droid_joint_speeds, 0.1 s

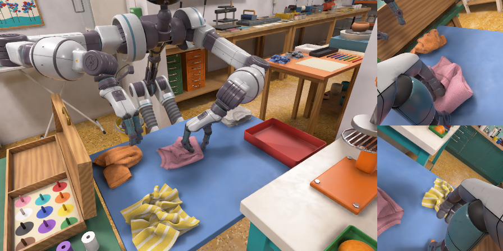R joints -14 96 45 122 69 -59 43, 650 -433 157, -1 0 -100, 100 0 -1, 50, tips 21 23 153, 29 93 155, 6 94 154. L joints 101 15 -74 83 98 -69 -49, 691 -191 28, -2 -5 -100, 32 95 -6, 31, tips 22 -32 154, 30 -84 155, 6 -83 154. Torso joints 363. Base. Camera 1323 -623 585, -73 46 -51, 55 83 -5

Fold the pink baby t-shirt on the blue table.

[0.00, 0.00, 0.00, 0.00, 0.00, 0.00, 0.00, 0.58, 0.000, 0.000, 0.000, 0.000, 0.000, 0.000, 0.000, 0.000, 0.000, 0.00, 0.00, 0.00, 0.00, 0.00, 0.00, 0.00, 0.72, 0.000, 0.000, 0.000, 0.000, 0.000, 0.000, 0.000, 0.000, 0.000, 0.000, 0.000, 0.000, 0.00]
